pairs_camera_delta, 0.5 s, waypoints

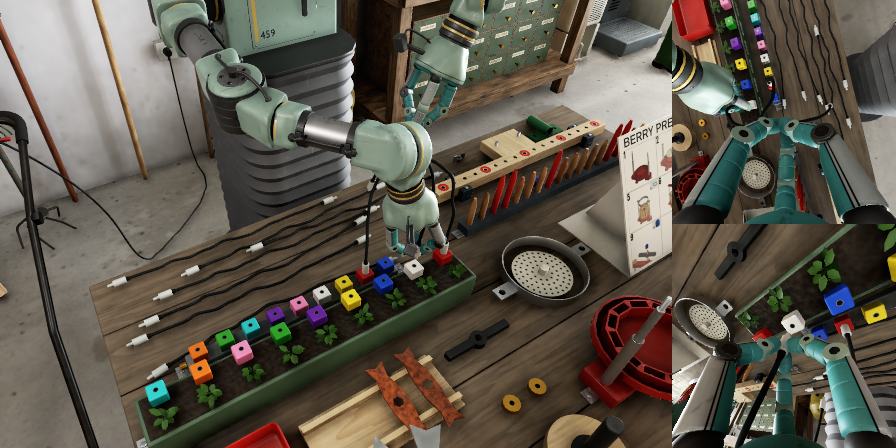R 147 39 884, 24 61 75, -80 -31 51, 7, tips 0 -13 144, 10 6 143, -9 6 143. L 135 -181 872, -40 80 44, -68 -58 45, 0, tips 0 0 144, 2 -9 147, -12 -2 143. Base. Camera 802, 0 -72 -70

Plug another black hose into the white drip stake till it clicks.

R: position x=+0 y=+6 z=+5 rotation rx=+0.0 ry=+0.1 rz=-0.1 grip=+12 thumb thumb_x=+0 thumb_y=+23 thumb_z=-16 index index_x=-28 index_y=-17 index_z=-25 middle middle_x=+27 middle_y=-19 middle_z=-24 | L: position x=-1 y=+0 z=+0 rotation rx=+0.0 ry=+0.1 rz=+0.0 grip=+30 thumb thumb_x=+0 thumb_y=-21 thumb_z=-16 index index_x=-28 index_y=+25 index_z=-30 middle middle_x=+26 middle_y=+11 middle_z=-20 | base forward=+0 left=+0 turn_left=+0.0
